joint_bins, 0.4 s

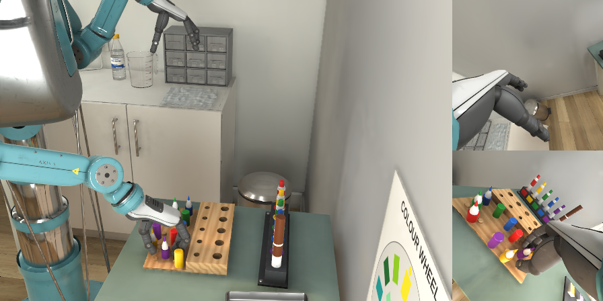R joints -31 27 0 103 2 -35 35, 264 -369 28, 0 0 -100, 97 -24 0, 30, tips 15 25 124, 24 69 125, 7 69 125. L joints 23 -4 -32 126 -13 -115 25, 403 71 340, 0 0 -100, -100 0 0, 96, tips 15 12 123, 21 -106 124, 4 -106 125. Torso joints 469. Base. Camera 135 -1096 630, 30 84 -45, 94 -33 2

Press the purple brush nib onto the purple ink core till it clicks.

129 128 128 128 128 128 128 23 128 136 128 128 120 128 128 120 128 128 128 128 128 128 128 128 255 128 128 128 128 128 128 128 128 128 128 128 128 128
